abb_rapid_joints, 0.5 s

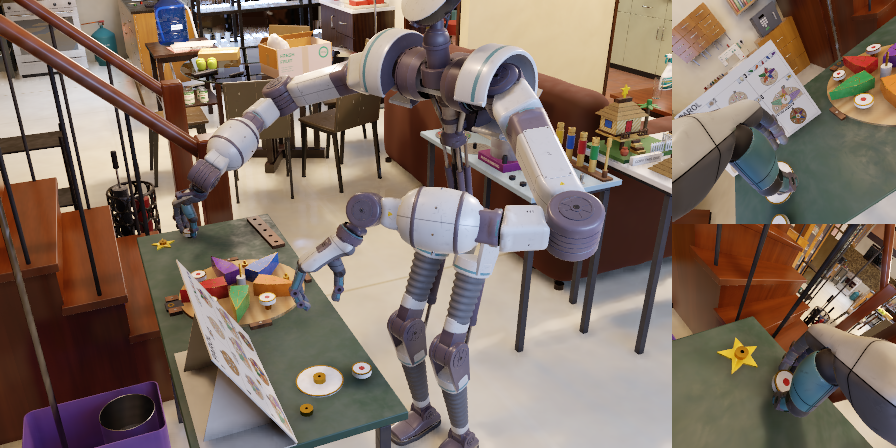R joints 38 72 -50 95 35 -84 116, 548 -657 829, 0 1 -100, 5 -100 -1, 36, tips 21 29 153, 30 85 154, 6 86 154. L joints 64 56 -67 120 45 -62 40, 614 161 965, -1 0 -100, -91 42 1, 54, tips 21 -20 153, 30 -95 154, 6 -95 155. Torso joints 547. Camera 1435 1262 1819, -56 -70 -43, -77 64 -3
T_ROB_R: MoveAbsJ [38.0,71.5,-49.6,95.4,35.4,-84.0,115.5], vmax, fine, tool0;
T_ROB_R: g_MoveTo 36.3;
T_ROB_R: Set_thumb [21.1,29.0,152.8];
T_ROB_R: Set_index [30.0,85.2,154.3];
T_ROB_R: Set_middle [5.7,86.3,154.1];
T_ROB_L: MoveAbsJ [64.1,56.1,-67.4,119.7,45.1,-61.9,40.0], vmax, fine, tool0;
T_ROB_L: g_MoveTo 54.3;
T_ROB_L: Set_thumb [21.3,-20.3,153.2];
T_ROB_L: Set_index [30.2,-94.9,154.5];
T_ROB_L: Set_middle [6.1,-95.2,154.9];
Set_torso [546.7];

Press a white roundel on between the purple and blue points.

T_ROB_R: MoveAbsJ [38.1,73.9,-49.0,104.4,34.6,-85.9,113.2], vmax, fine, tool0;
T_ROB_R: g_MoveTo 21.7;
T_ROB_R: Set_thumb [24.3,57.9,144.9];
T_ROB_R: Set_index [29.3,65.3,149.3];
T_ROB_R: Set_middle [6.0,76.0,151.2];
T_ROB_L: g_MoveTo 54.1;
T_ROB_L: Set_thumb [21.5,-19.9,153.4];
T_ROB_L: Set_index [30.2,-94.7,154.5];
T_ROB_L: Set_middle [6.1,-95.1,154.8];
